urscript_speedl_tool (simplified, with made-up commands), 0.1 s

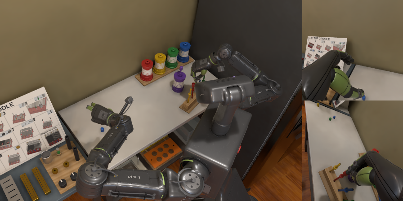R 299 1113 1129, 0 100 0, -99 0 10, 0, tips 16 54 119, 26 50 126, 5 42 119, -10 43 55, -22 43 50. L -168 1064 860, -9 76 64, 93 30 -22, 80, tips 15 1 124, 23 -94 125, 6 -94 125, -10 -40 66, -22 -39 60. Base. Camera 2148, 4 75 66, 100 -5 0

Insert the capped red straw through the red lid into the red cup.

right: speedl(in_tool([0.004, 0.013, 0.000, 0.00, 0.00, -0.04]), a=5)
right: rq_move(250)
right: set_thumb([-0.003, -0.069, 0.007])
right: set_index([0.010, 0.067, 0.013])
right: set_middle([-0.003, 0.064, 0.006])
right: set_ring([0.000, -0.012, 0.032])
right: set_little([0.006, -0.020, 0.032])
left: speedl(in_tool([0.000, 0.000, 0.000, 0.00, 0.00, 0.00]), a=5)
left: rq_move(41)
left: set_thumb([0.000, 0.000, 0.000])
left: set_index([0.000, 0.000, 0.000])
left: set_middle([0.000, 0.000, 0.000])
left: set_ring([0.000, 0.000, 0.000])
left: set_little([0.000, 0.000, 0.000])
set_base([0.000, 0.000, 0.00])
